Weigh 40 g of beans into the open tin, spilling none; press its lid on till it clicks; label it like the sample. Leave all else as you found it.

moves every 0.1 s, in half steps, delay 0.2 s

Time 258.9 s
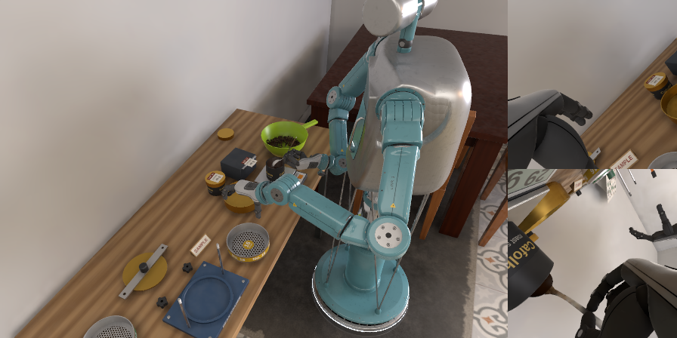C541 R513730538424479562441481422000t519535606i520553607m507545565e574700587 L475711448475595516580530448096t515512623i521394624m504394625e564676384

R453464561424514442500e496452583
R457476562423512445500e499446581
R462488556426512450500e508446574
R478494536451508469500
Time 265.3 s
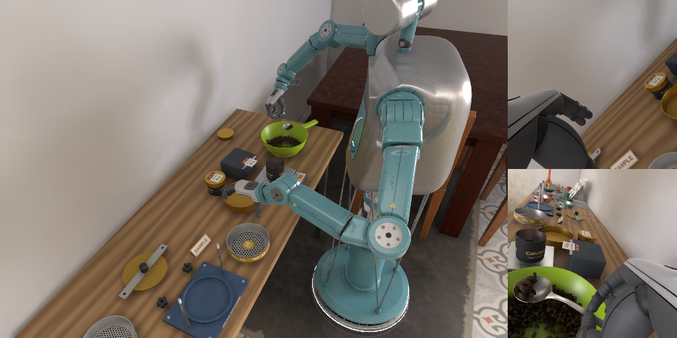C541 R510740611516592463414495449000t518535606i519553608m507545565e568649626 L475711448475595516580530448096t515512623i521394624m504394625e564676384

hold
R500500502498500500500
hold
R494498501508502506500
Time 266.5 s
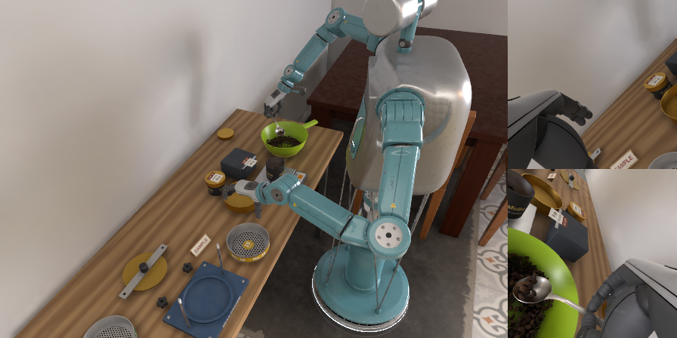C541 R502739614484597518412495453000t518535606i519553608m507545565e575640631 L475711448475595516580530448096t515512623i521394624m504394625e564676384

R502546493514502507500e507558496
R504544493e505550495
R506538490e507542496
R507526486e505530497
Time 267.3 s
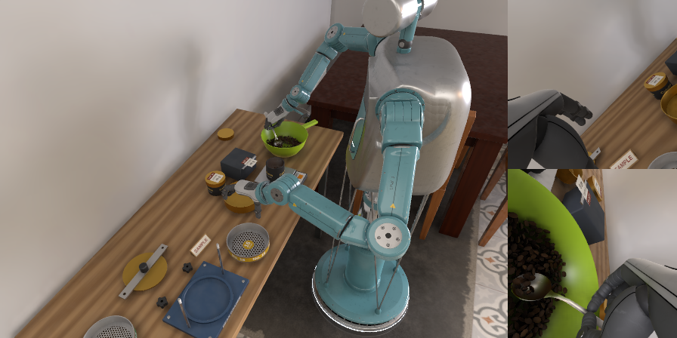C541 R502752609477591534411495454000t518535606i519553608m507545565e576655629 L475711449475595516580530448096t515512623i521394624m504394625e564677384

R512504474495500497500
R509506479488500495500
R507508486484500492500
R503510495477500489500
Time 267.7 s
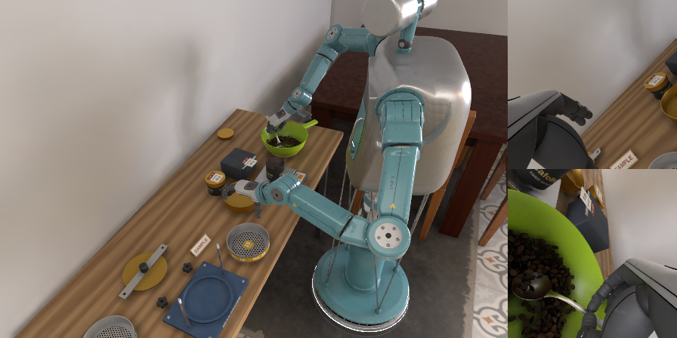C541 R505753603479593530411495454000t518535606i519553608m507545565e576656629 L475711449475595516580530448096t515512623i521394624m504394625e564677384

R500508500472500486500
R499502504470500487500
R497496505470500487500
R498490507472500488500i501496497
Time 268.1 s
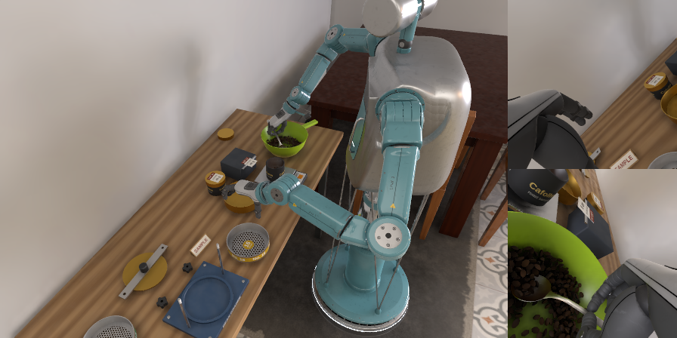C541 R506755602486598515411494455000t518535606i519553608m507545565e576656629 L475711449475595516580530448096t515512623i521394624m504394625e564677384

R499482506474500488500
R502478508472500486500
R503474514470500487500
R505470519470500487500e502494501
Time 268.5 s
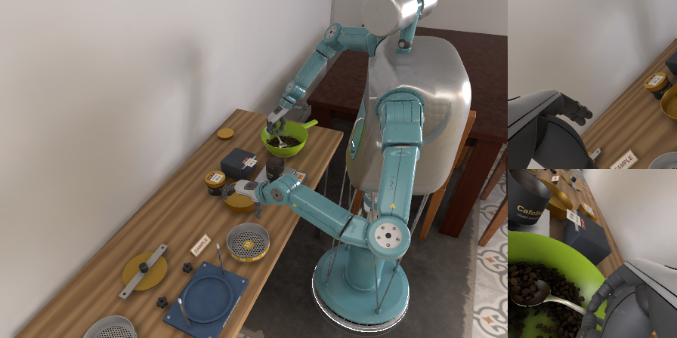C541 R506753602496600492410493457000t518535606i519553608m507545565e574653629 L475711449475595516580530448096t515512623i521394624m504394625e564677384

R508464525470500485500e509498504
R509464529471500484500e511504503
R509466531472500486500
R505474530477500489500
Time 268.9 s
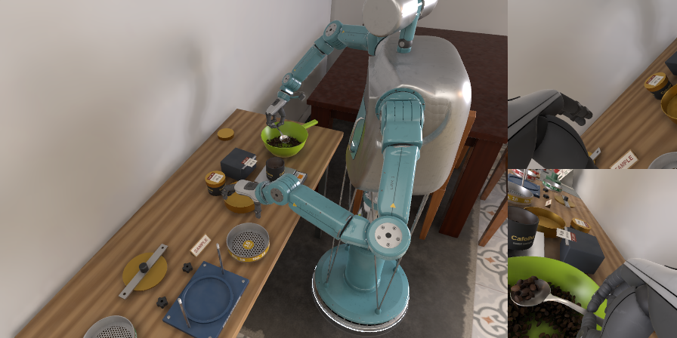C541 R507745606506595470409492458000t518535606i519553608m507545565e575652629 L475711449475595516580530448096t515512623i521394624m504394625e564676384

R501480522484500492500
R501490512490500494500e497516497
R499496504e500508498
R500500502e500504500
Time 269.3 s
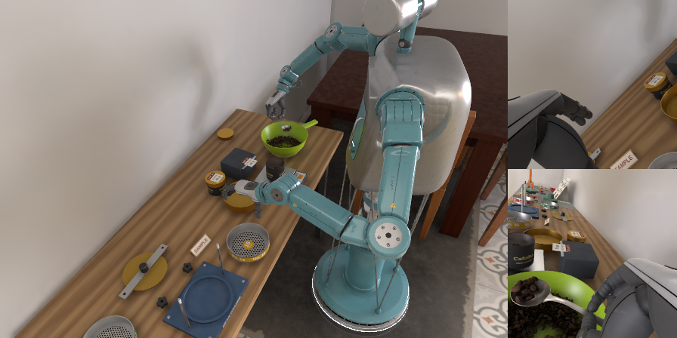C541 R509740611513589456409493459000t518535606i519553608m507545565e574655628 L475711449475595516580530448096t515512623i521394624m504394625e564676384

hold
hold
hold
hold
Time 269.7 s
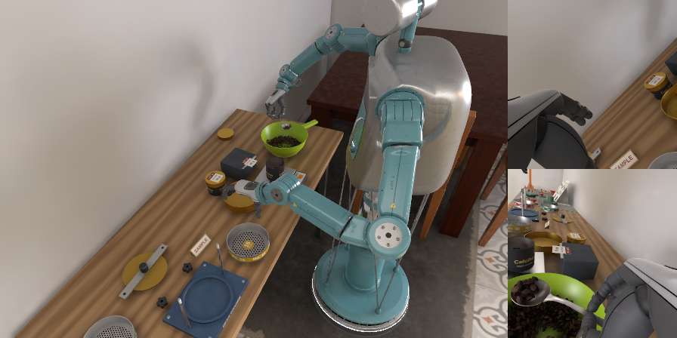C541 R509740611513588455409493460000t518535606i519553608m507545565e575655628 L475711448475595516580530448096t515512623i521394624m504394625e564676384

hold
R500498500
hold
hold
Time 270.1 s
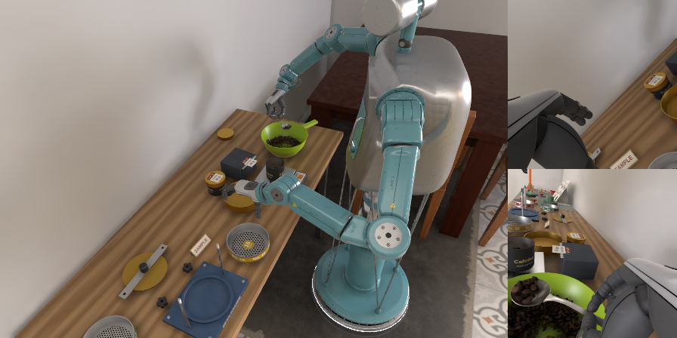C541 R509740611513588455409493460000t518535606i519553608m507545565e575655628 L475711449475595516580530448096t515512623i521394624m504394625e564676384

hold
hold
hold
R495496489498498500500
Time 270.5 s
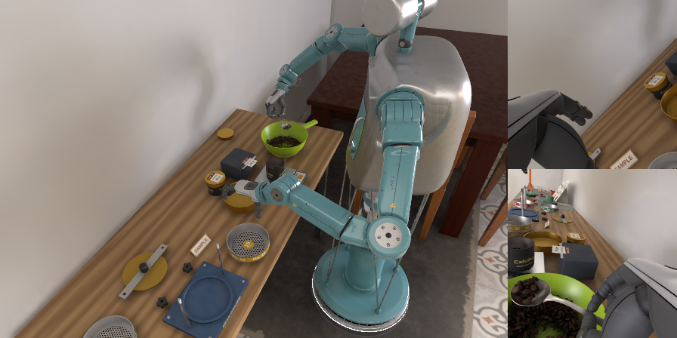C541 R509740611513588455409493460000t518535606i519553608m507545565e575655628 L475711449475595516580530448096t515512623i521394624m504394625e564676384

R490492476498496500500
R484490459500496500500
R480490443500494498500
R473490422500492498500
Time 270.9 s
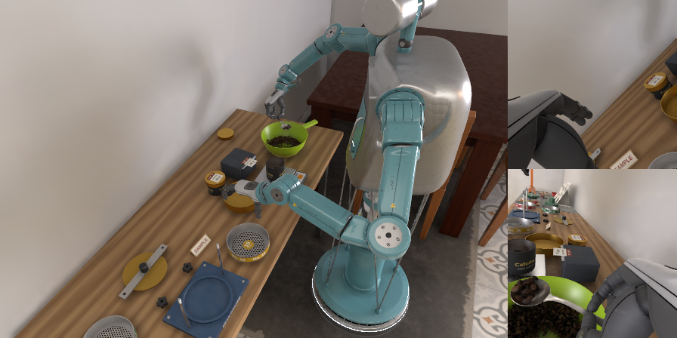C541 R507739608514588455410492458000t518535606i519553608m507545565e573654628 L475711449475595516580530448096t515512623i521394624m504394625e564676384

R467492405500492498500
R461496392500490498500
R460504386500490498500
R461512390500490498500
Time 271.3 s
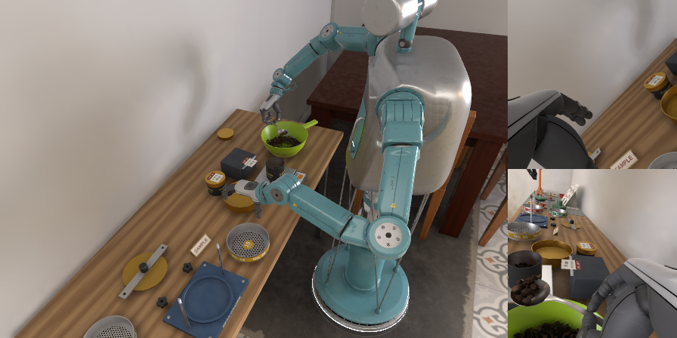C541 R502737593517588455412493454000t518535606i519553608m507545565e568652625 L475711449475595516580530448096t515512623i521394624m504394625e564676384

R463516400498490499500
R470518417498492499500
R478518433500494498500
R485514454500496500500
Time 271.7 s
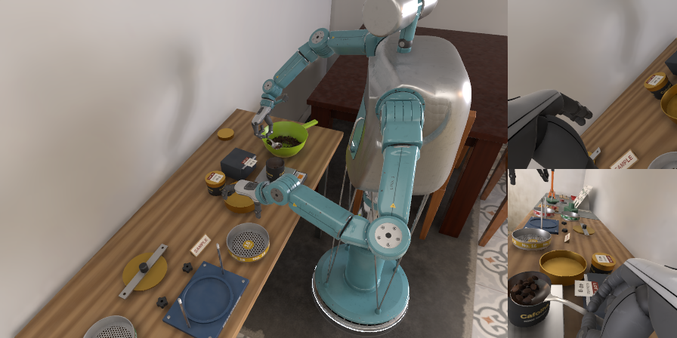C541 R493739567522587456416495446000t518535606i519553608m507545565e554656612 L475711448475595516580530448096t515512623i521394624m504394625e564676384

R491512471
R495506487
hold
hold
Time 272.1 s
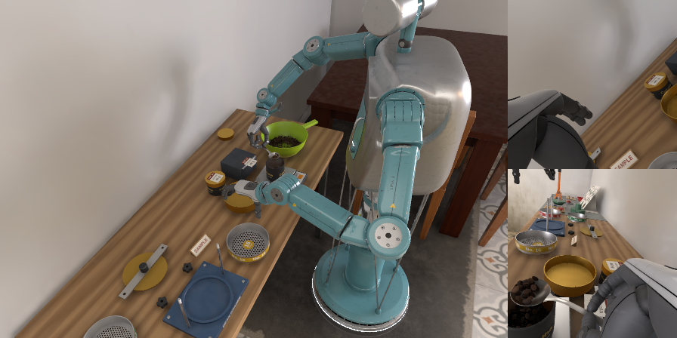C541 R490742559524587457417495444000t518535606i519553608m507545565e551659606 L475711449475595516580530448096t515512623i521394624m504394625e564676384

hold
R498492500512496514500
R496482499524494531500
R499472494537492551500
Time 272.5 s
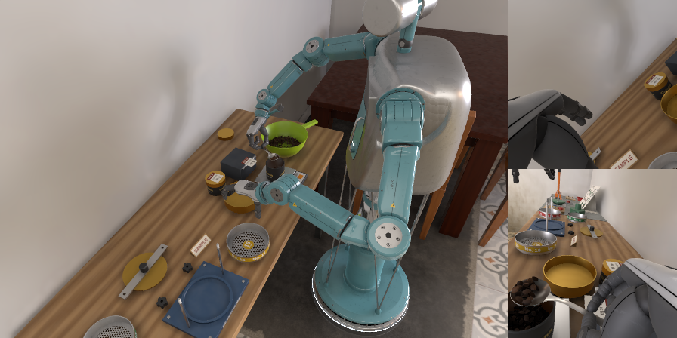C541 R489742559523588458417495444000t518535606i519553608m507545565e551657607 L475711449475595516580530448096t515512623i521394624m504394625e564676384

R507466488547488565500
R516462480548486571500
R523466476544488570500e513478519
R532472472537490567500e524518523
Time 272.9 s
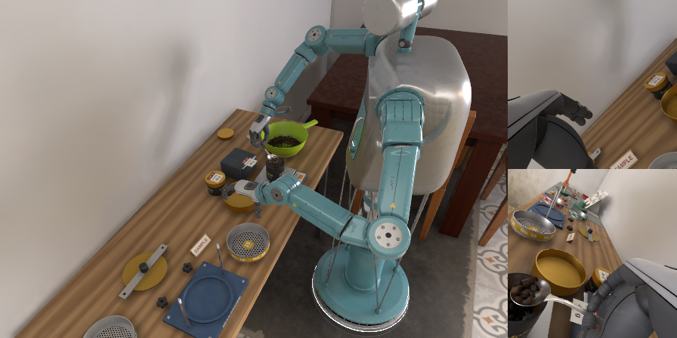C541 R488738558494598482425483436000t518535606i519553608m507545565e553648613 L475711449475595516580530448096t515512623i521394624m504394625e564676384

R540478472536490565500e537558524
R543482473535490568500e541578517
R547488474535490568500e543590508
R553494471533490570500
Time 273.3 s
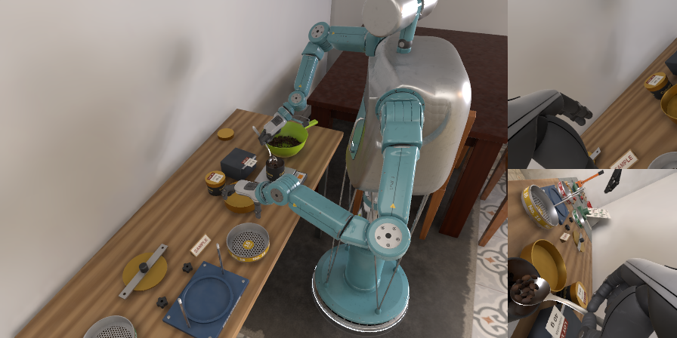C541 R494730553442581511445471422000t518535606i519553608m507545565e561655619 L475711449475595516580530448096t515512623i521394624m504394625e564676384

R557500472535488576500e537596481
R559508473533488578500e538596470
R560518477531488577500e534590461
R553524481527490568500e533578459
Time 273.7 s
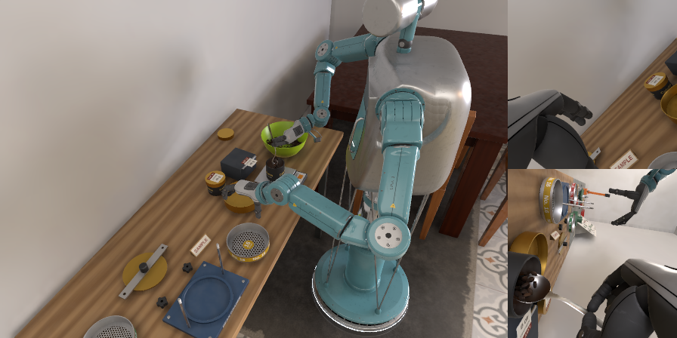C541 R503727548412543520465470411000t518535606i519553608m507545565e567669617 L475711448475595516580530448096t515512623i521394624m504394625e564676384

R541524484519492555500e527562460
R526516490513494536500
R513508495507496519500
R504502499
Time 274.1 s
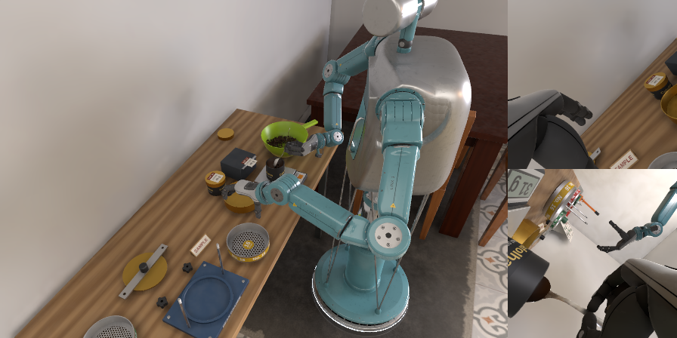C541 R514730543402488517486477404000t518535606i519553608m507545565e574688607 L475711449475595516580530448096t515512623i521394624m504394625e564676384

hold
hold
hold
hold
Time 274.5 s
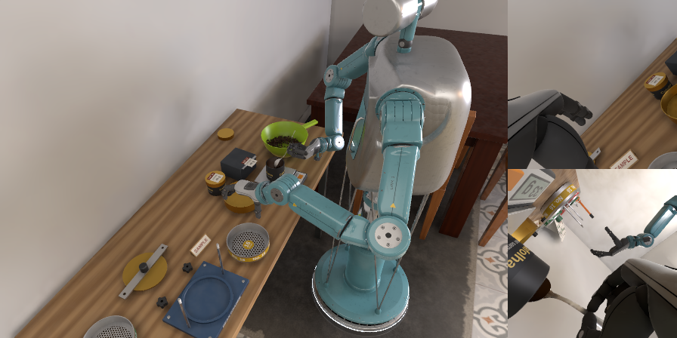C541 R515730543403483515489478403000t518535606i519553608m507545565e574688607 L475711449475595516580530448096t515512623i521394624m504394625e564676384

R494496501499502494500
R471478509487506462500
R445458518474512428500
R434454524465512414500e483410564
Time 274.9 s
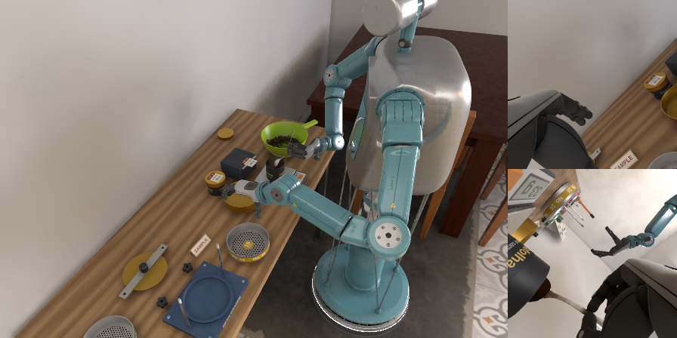C541 R515730543402485516488478403000t518535606i519553608m507545565e574688607 L475711449475595516580530448096t515512623i521394624m504394625e564676384

R432466527462512412500e473402550
R431480531460512411500e470402536
R438488532459512417500e468406522
R463492519473508447500
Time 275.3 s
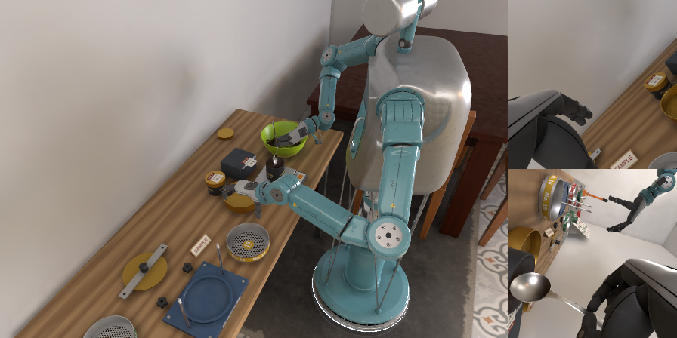C541 R500724549417552520460469413000t518535606i519553608m507545565e569665621 L475711449475595516580530448096t515512623i521394624m504394625e564676384

hold
hold
R500502502
R501502504500502500500
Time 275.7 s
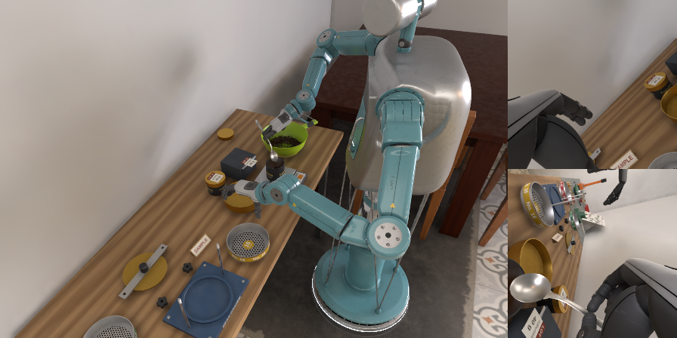C541 R495724552438577512447470421000t518535606i519553608m507545565e566657622 L475711449475595516580530448096t515512623i521394624m504394625e564676384

R505498511497510497500
R510492524492520494500
R521488553487536489500
R533488578482548486500
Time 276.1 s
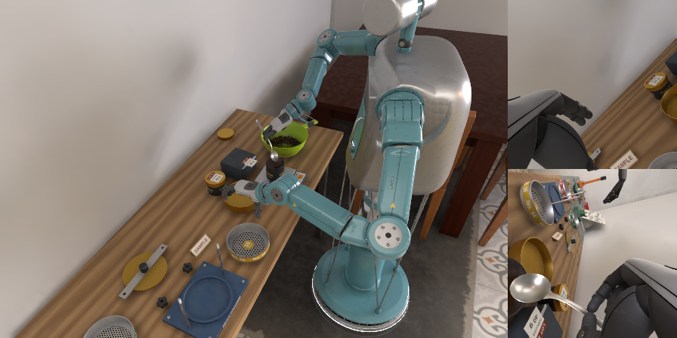C541 R495724554440579514443470424000t518535606i519553608m507545565e568657623 L475711449475595516580530448096t515512623i521394624m504394625e564676384

R543494601480556484500e561488539
R546500614479560482500e567482539
R548506620479562480500e573480538
R551510624479560480500e575480531
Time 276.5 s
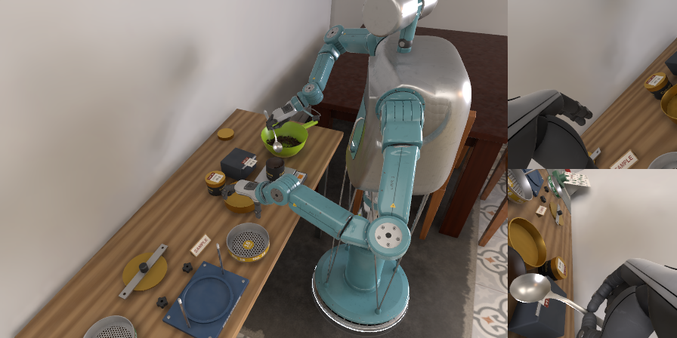C541 R504722572455587522417469454000t518535606i519553608m507545565e581655631 L475711449475595516580530448096t515512623i521394624m504394625e564676384

R551516624479560482500e570478526
R548522620479560482500e560480518
R543526609481558482500e546484511
R537526594481554482500
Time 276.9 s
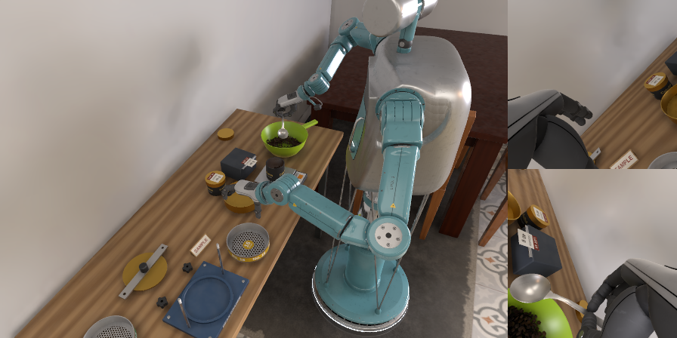C541 R516725598478595522403477500000t518535606i519553608m507545565e596650637 L475711449475595516580530448096t515512623i521394624m504394625e564677384

R526524566485542487500
R514516540492528492500
R506508517497514495500
hold
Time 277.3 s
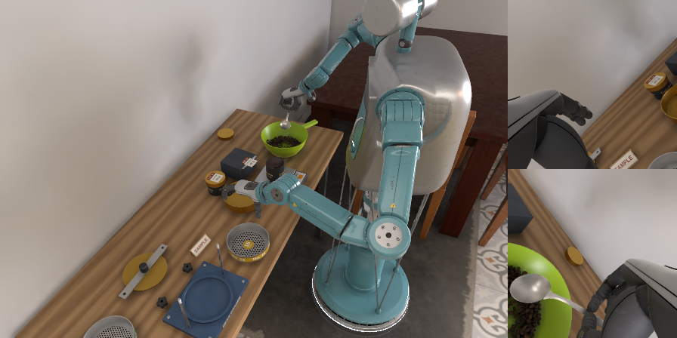C541 R524730616495599514407490537000t518535606i519553608m507545565e601649638 L475711449475595516580530448096t515512623i521394624m504394625e564676384

hold
R485516508521502493500
R473534517539504484500
R467552516548506478500
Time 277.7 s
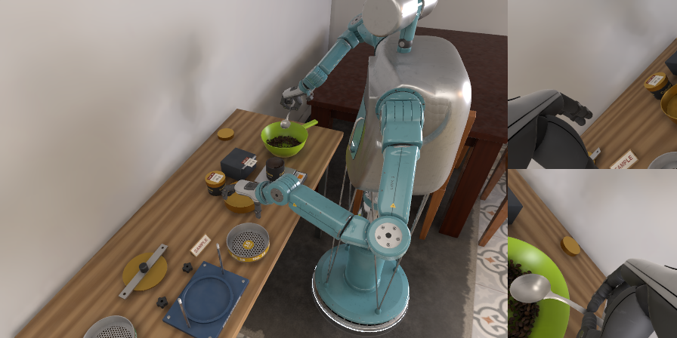C541 R524731617498599515409492540000t518535606i519553608m507545565e598650637 L475711449475595516580530448096t515512623i521394624m504394625e564676384

R468562514549506480500e396548451
R478560503534504488500
R489550497515500494500
R496542491
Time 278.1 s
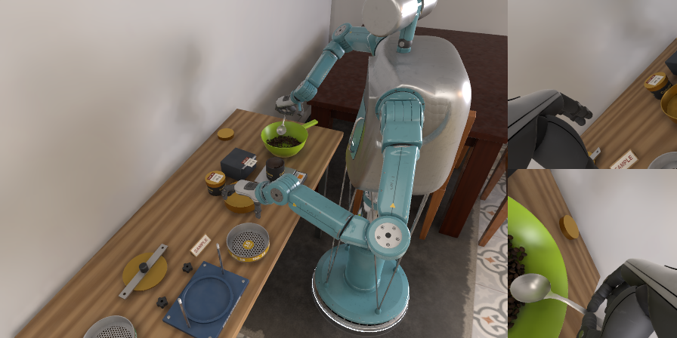C541 R518743622513588546409492541000t518535606i519553608m507545565e578660628 L475711449475595516580530448096t515512623i521394624m504394625e564676384

R497534488500500500500
R491524482498500500500
R488516476495500503500
R487510472493500504500
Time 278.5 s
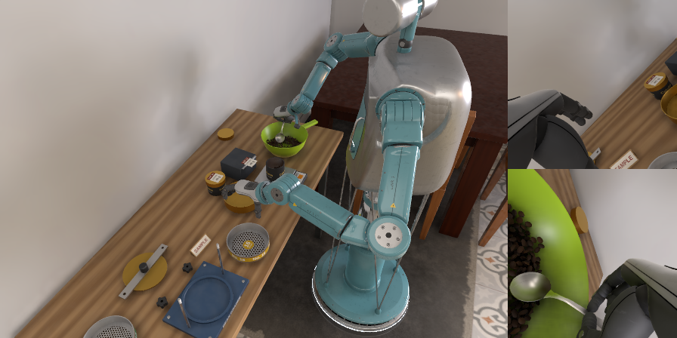C541 R517751620514586548409492541000t517535606i519553608m507545565e574665625 L475711449475595516580530448096t515512623i521394624m504394625e564676384

R489506472495500503500
R487504472495500503500
R488504474493500504500e486502491
R491506480489500505500
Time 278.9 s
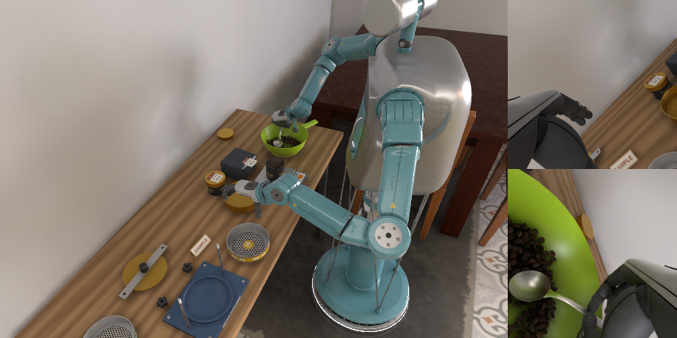C541 R514753614512589545409491542000t517535606i519553608m507545565e572667622 L475711449475595516580530448096t515512623i521394624m504394625e564676384

R493508487482500509500
R497508497474500510500
R500506502470500513500
R503500503470500513500
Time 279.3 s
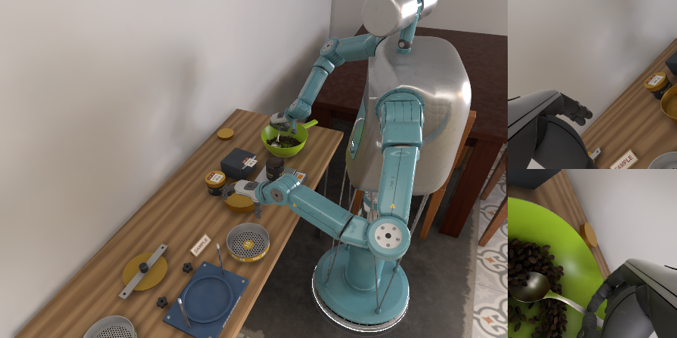C541 R512755610508593535410491543000t517535606i519553608m507545565e574667624 L475711448475595516580530448096t515512623i521394624m504394625e564677384

R503494503470500513500
R505488505472500513500
R505482505474500512500
R510478506472500513500
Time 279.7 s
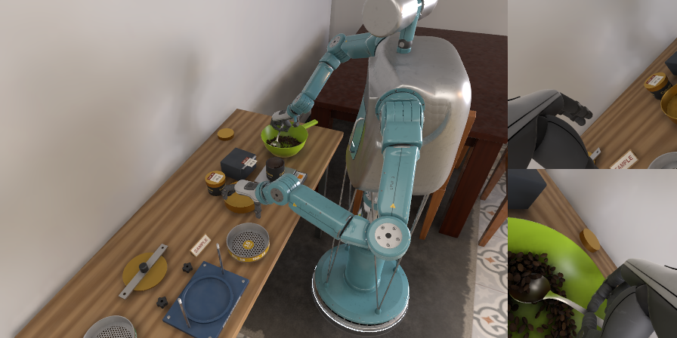C541 R512754610498599514411492545000t517535606i519553608m507545565e582664629 L475711448475595516580530448096t515512623i521394624m504394625e564677384

R516472506469500516500
R522468505469500516500
R526464504470500513500
R531464507470500513500
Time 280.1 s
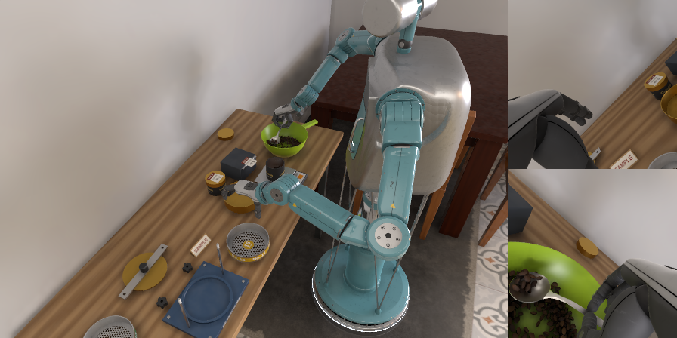C541 R514749610487599493412492546000t517535606i519553608m507545565e594660634 L475711449475595516580530448096t515512623i521394624m504394625e564677384

R532466513472500513500t501503499
R526476514478500510500
R517484512485500506500
R508492506493500504500
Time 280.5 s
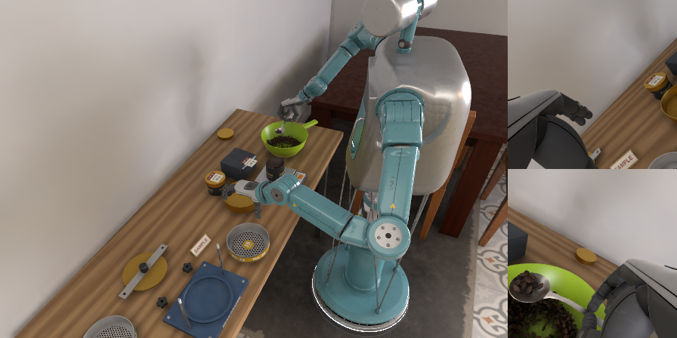C541 R520741611478594473413493548000t518535606i519553608m507545565e606654637 L475711449475595516580530448096t515512623i521394624m504394625e564677384

hold
R500500500
hold
hold
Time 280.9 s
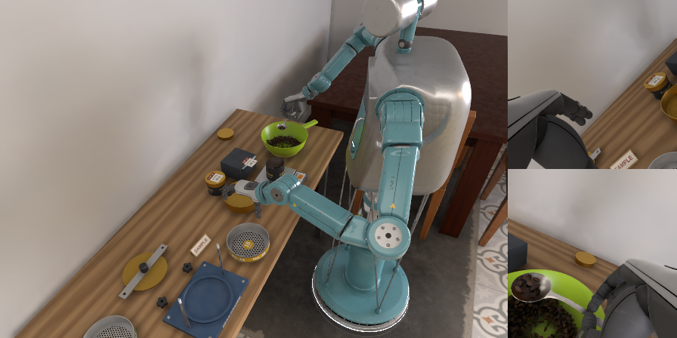C541 R522740612476592469413493548000t518535606i519553608m507545565e608653637 L475711448475595516580530448096t515512623i521394624m504394625e564677384

hold
R500488498500498500500
R497474495500494500500
R492458485500490498500
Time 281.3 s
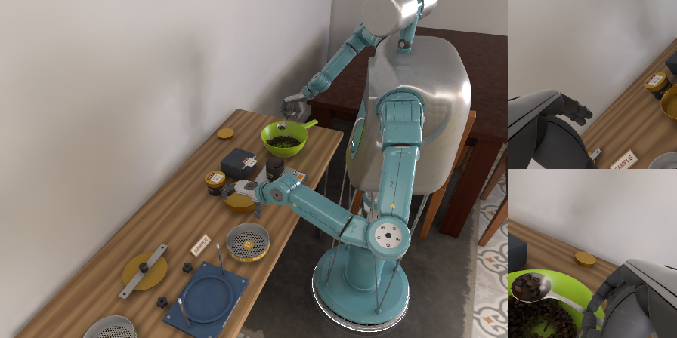C541 R522740612476592469413493548000t518535606i519553608m507545565e608653637 L475711449475595516580530448096t515512623i521394624m504394625e564677384

R486446475500484498500
R476434461500478498500e489466505
R468430444498472499500
R457434426498464499500
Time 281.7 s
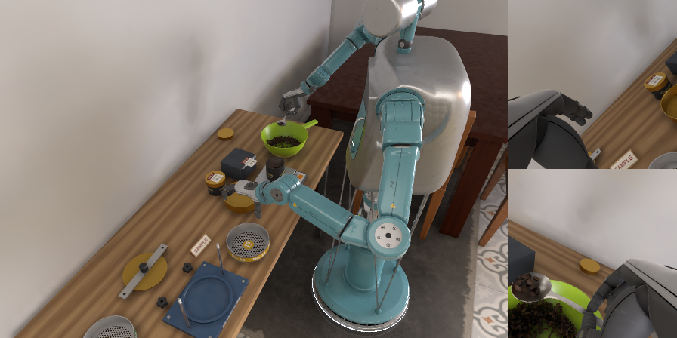C541 R520730608479592467408494540000t518535606i519552608m507545565e608647638 L475711449475595516580530448096t515512623i521394624m504394625e564676384

R453450415499460496500
R446474404499458496500
R443500401499456496500
R446528404500458498500
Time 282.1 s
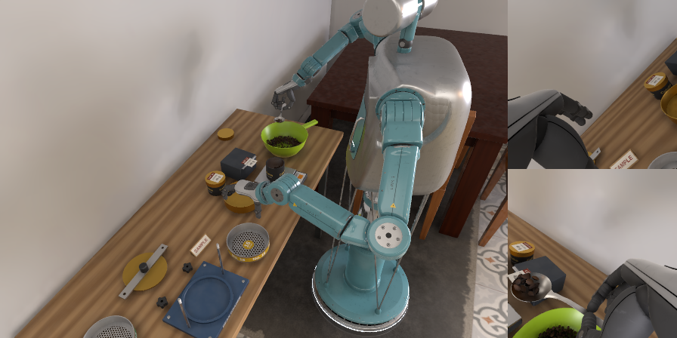C541 R512718594489592462402496518000t518535606i519552608m507545565e599644638 L475711449475595516580530448096t515512623i521394624m504394625e564676384

R452550411500460498500
R459568424500464498500e398522443
R463574439500470498500e432560449
R475574455498476499500
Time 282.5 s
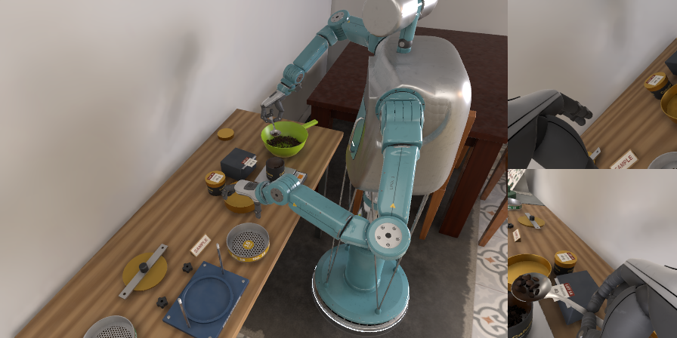C541 R501723573504592460401498486000t518535606i519552608m507545565e575643630 L475711449475595516580530448096t515512623i521394624m504394625e564676384

R485564471498482500500
R492548483500488500500
R496532491500494500500
R497516497
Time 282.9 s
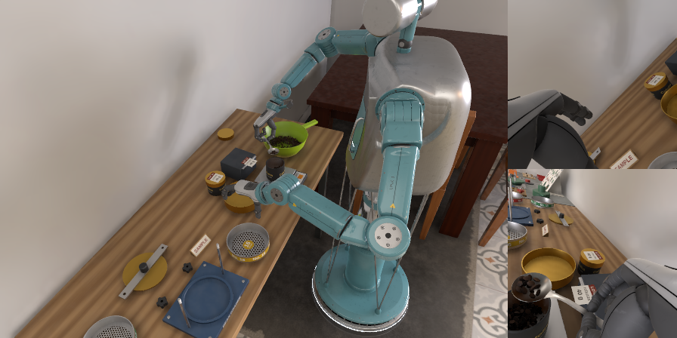C541 R495739563513591461406499467000t518535606i519552608m507545565e564660620 L475711449475595516580530448096t515512623i521394624m504394625e564676384

hold
hold
hold
R500496500508498506500
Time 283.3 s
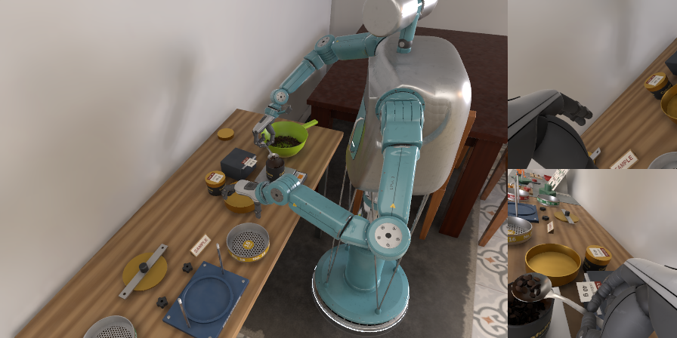C541 R494743562513591462406499466000t518535606i519552608m507545565e564662619 L475711449475595516580530448096t515512623i521394624m504394625e564676384

R498492500515496511500
R498490499515496513500
R500490498515496511500
R502490493517494510500
